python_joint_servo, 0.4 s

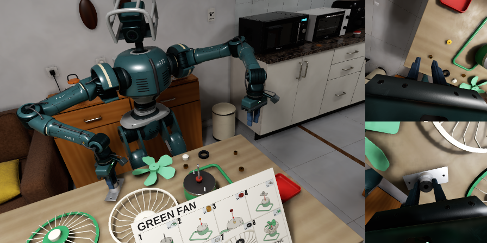R joints 59 83 -81 122 75 -74 -9, 330 -362 47, 0 0 -100, 77 -64 0, 31. L joints 108 37 -114 78 -73 81 37, 549 238 196, 0 0 -100, 1 -100 0, 29. Torso joints 416. Base. Camera 1121 -482 759, -72 45 -52, 57 81 -9
right.servo_j([1.035, 1.452, -1.419, 2.133, 1.304, -1.283, -0.162])
right.gripper.move(0.031)
left.servo_j([1.893, 0.639, -1.994, 1.357, -1.268, 1.415, 0.648])
left.gripper.move(0.029)
torso.move(0.416)
base.move(0.000, 0.000, 0.000)

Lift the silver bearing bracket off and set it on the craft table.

right.servo_j([1.024, 1.443, -1.425, 2.124, 1.292, -1.270, -0.159])
right.gripper.move(0.000)
